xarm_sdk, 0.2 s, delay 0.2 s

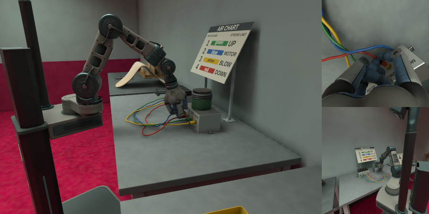R 431 -383 46, 22 -12 -97, 86 -44 25, 0, tips 0 22 128, 20 0 156, 0 -18 95, 3 0 148. Base. Camera -270 -1094 420, 60 74 -31, 77 -63 -1
arm.set_servo_cartesian([430.5, -383.5, 45.7, 165.5, 0.0, 62.8])
arm.set_gripper_position(0)
arm.move_thumb(0.0, 21.9, 127.6)
arm.move_index(20.4, 0.0, 155.7)
arm.move_middle(0.0, -18.4, 95.1)
arm.move_ring(2.9, 0.0, 148.3)
base.move(0.0, 0.0, 0.0)

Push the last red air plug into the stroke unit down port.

arm.set_servo_cartesian([444.6, -390.7, 46.2, 165.3, 0.0, 62.7])
arm.move_thumb(0.0, 28.8, 120.8)
arm.move_index(3.4, 0.0, 146.7)
arm.move_middle(0.0, -22.8, 96.3)
arm.move_ring(9.7, 0.0, 141.6)
